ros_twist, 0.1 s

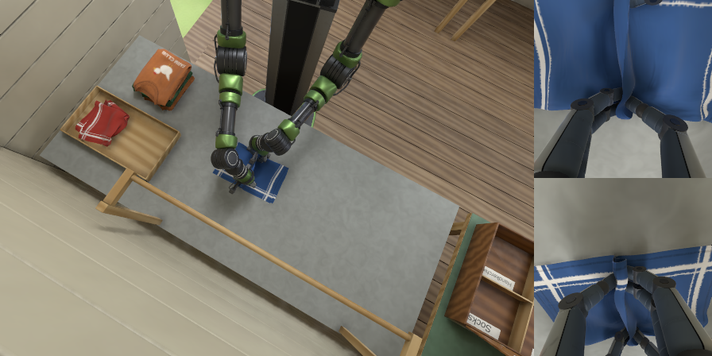R 590 -53 17, -3 -1 -100, -24 -97 1, 0, tips 0 -13 145, 12 4 146, -12 3 146. L 468 -26 16, 8 0 -100, -24 -97 -2, 0, tips 0 11 143, 12 -3 146, -12 -5 144. Base. Camera 837 55 1157, -25 -2 -97, -26 96 5

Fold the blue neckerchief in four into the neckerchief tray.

right_twist: {linear: {x: 0.001, y: 0.004, z: 0.019}, angular: {x: 0.00, y: 0.00, z: 0.00}}
right_gripper: {position: 0.000}
right_thumb: {thumb_x: 0.000, thumb_y: 0.000, thumb_z: 0.000}
right_index: {index_x: 0.000, index_y: 0.000, index_z: 0.000}
right_middle: {middle_x: 0.000, middle_y: 0.000, middle_z: 0.000}
left_twist: {linear: {x: 0.001, y: 0.000, z: 0.014}, angular: {x: 0.00, y: 0.00, z: 0.00}}
left_gripper: {position: 0.000}
left_thumb: {thumb_x: 0.000, thumb_y: 0.000, thumb_z: 0.000}
left_index: {index_x: 0.000, index_y: 0.000, index_z: 0.000}
left_middle: {middle_x: 0.000, middle_y: 0.000, middle_z: 0.000}
cmd_vel: {linear: {x: 0.000, y: 0.000}, angular: {z: 0.00}}
